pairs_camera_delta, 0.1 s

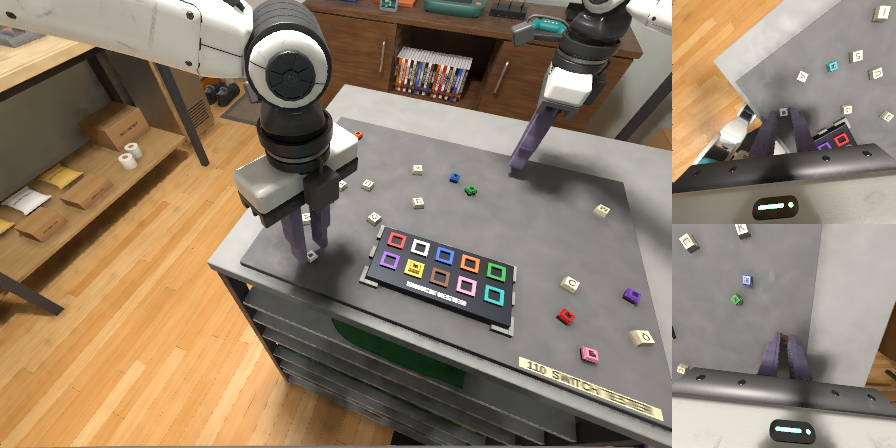R 337 -122 558, 0 62 79, 48 -69 54, 15. L -38 31 436, 0 62 79, 74 -53 42, 26. Base. Head 0 52. Camera 412, 0 -62 -79

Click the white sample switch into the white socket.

R: position x=-16 y=+1 z=-30 rotation rx=-0.1 ry=-0.2 rz=-0.2 grip=-3 | L: position x=+0 y=+0 z=+0 | base forward=+0 left=+0 turn_left=+0.0
